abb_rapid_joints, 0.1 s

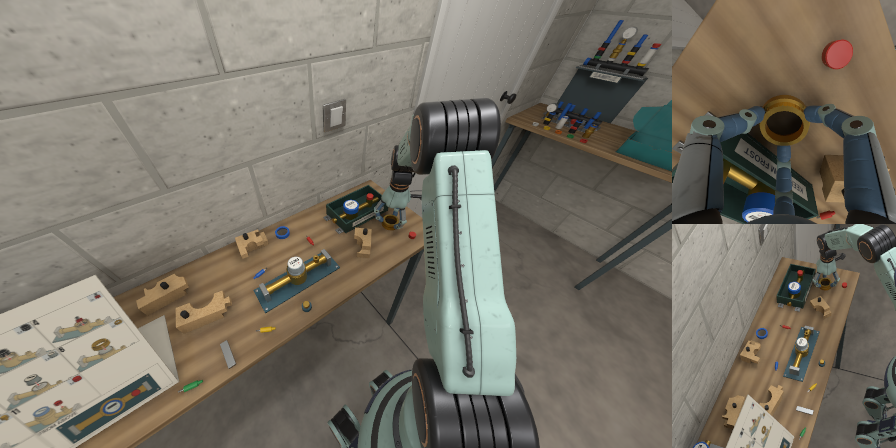R joints 39 39 87 7 47 -153, 423 -358 29, 1 0 -100, -34 94 -1, 50, tips 0 -33 146, 29 17 146, -28 16 146. Torso joints 266. Base. Camera 39 163 655, 56 -40 -73, -58 -81 0
MoveAbsJ [39.0,38.9,87.0,7.2,47.4,-153.3], vmax, fine, tool0;
g_MoveTo 49.9;
Set_thumb [0.0,-32.6,146.1];
Set_index [29.1,16.8,145.9];
Set_middle [-28.3,16.2,145.9];
Set_torso [265.8];
Set_base [0.0,0.0,0.0];

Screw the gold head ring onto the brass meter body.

MoveAbsJ [38.3,34.7,88.3,6.8,50.1,-152.8], vmax, fine, tool0;
g_MoveTo 34.9;
Set_thumb [0.0,-9.5,137.4];
Set_index [0.6,0.8,132.0];
Set_middle [0.6,-0.8,131.3];
Set_base [0.1,0.0,0.0];
